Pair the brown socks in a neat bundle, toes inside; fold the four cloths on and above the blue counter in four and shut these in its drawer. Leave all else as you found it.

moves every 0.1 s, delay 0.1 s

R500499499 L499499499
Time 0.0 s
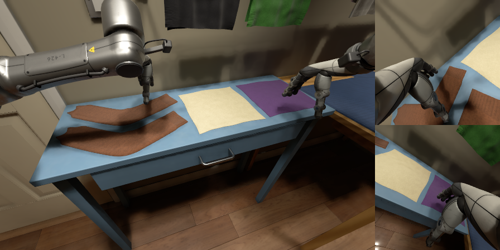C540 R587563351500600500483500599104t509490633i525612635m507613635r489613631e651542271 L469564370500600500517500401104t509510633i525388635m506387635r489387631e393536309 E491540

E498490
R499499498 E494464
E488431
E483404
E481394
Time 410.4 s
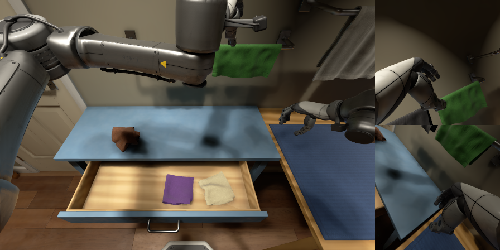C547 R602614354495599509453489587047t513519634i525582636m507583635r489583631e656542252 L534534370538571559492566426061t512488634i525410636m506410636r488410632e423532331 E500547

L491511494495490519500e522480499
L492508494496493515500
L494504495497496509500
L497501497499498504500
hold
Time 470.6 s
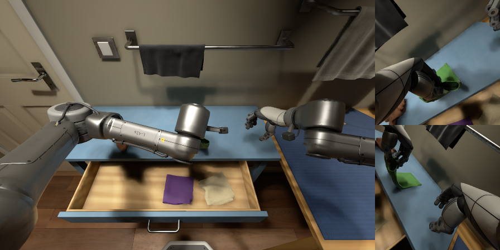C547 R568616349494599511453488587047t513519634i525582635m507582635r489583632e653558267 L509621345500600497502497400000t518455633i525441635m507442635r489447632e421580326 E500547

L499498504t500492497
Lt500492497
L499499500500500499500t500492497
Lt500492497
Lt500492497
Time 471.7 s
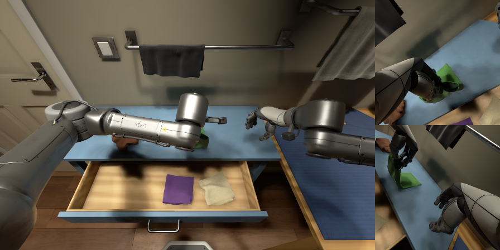C547 R568616349494599511453488587047t513519634i525582635m507582635r489583632e653558267 L508621349500600491503491400000t518455633i525441635m507442635r489447632e420579326 E500547

L499503513496499500500t500492497
L498503513496499500500t500492497
L498503514496499499500t500492497
L498504514496499499500t500492498
L498504514496499500500t500492498
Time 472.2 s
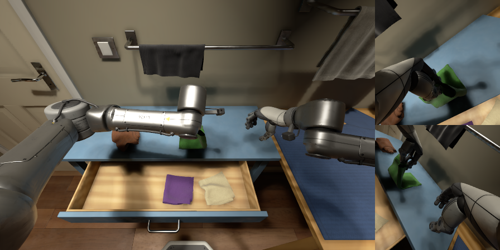C547 R568616349494599511453488587047t513519634i525582635m507582635r489583632e653558267 L508623356501599484505484401000t518456633i525441635m507442634r489447632e420578326 E500547

L498504513496499500500t500492497
L499504512497499499500t500492497
L499505511497498499500t500492497e503496502
L498506511496498500500t500492497e504497502
L498506511496499500500t500492497
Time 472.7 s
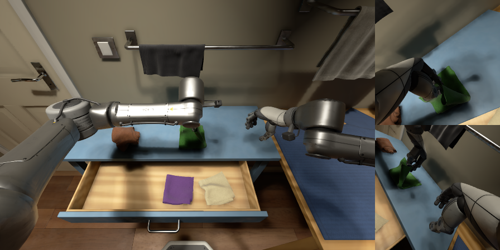C547 R568616349494599511453488587047t513519634i525582635m507582635r489583632e653558267 L508626363502597477507477403000t518455633i525441635m507442635r489447632e422578327 E500547

L498507511497499499500t500492497
L498507511497498499500t500492497
L498507510497498500500t500492497
L499507509497498500500t500492497
L499507507497499499500t500492497
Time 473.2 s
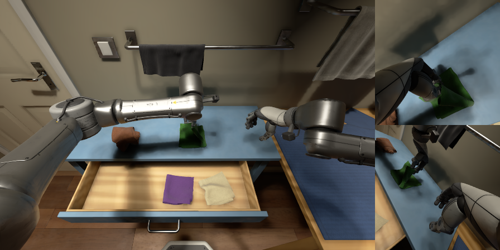C547 R568616349494599511453488587047t513519634i525582635m507582635r489583632e653557267 L507630369503595470510470405000t518455633i525441635m507442634r489447632e424578327 E500547

L499507507497499499500t500492497
L498507506497499500500t500492497
L498507505497499500500t500492497
L499507505498499499500t500492497
L499507505498499499500t500492497
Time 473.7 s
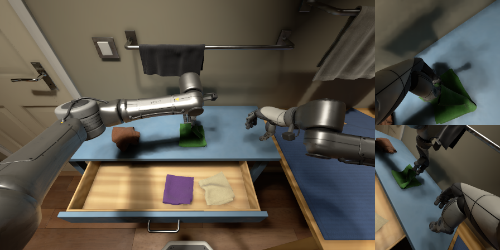C547 R568616348494599511453488587047t513519634i525582635m507582635r489583632e653557267 L507634373504593464511464408000t518456633i525441635m507442634r489447632e426579327 E500547

L499508504498499500500t500492498
L499508504498500500500t500492498
L498507503498500499500t500492497
L498505503498500499500t500492497
L499504501t500492497
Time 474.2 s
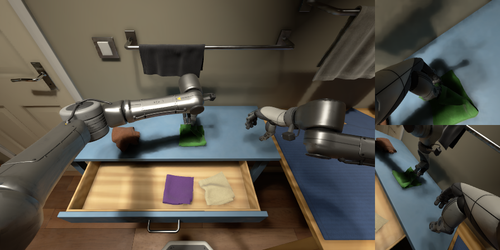C547 R568616348494599511453488587047t513519634i525582635m507582635r489583632e652557267 L507638375505591460512459409000t518455633i525441635m507442635r489447632e428581327 E500547

L499503501499500500500t500492497
Lt500492497
Lt500492497
Lt500492497
Lt500492497
L499499498t500492497
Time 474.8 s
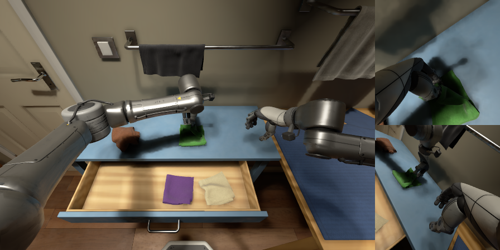C547 R568616348494599511453488587047t513519634i525582635m507582635r489583632e653557267 L507640376505591458512458410000t518455633i525441635m507442634r489447632e429581327 E500547

L499496497502499500500t500492497
L499492495503499500500t500492497
L499488492504498501500t500492497
L500485490506498501500t500492497
L499483489507498501500t500492497
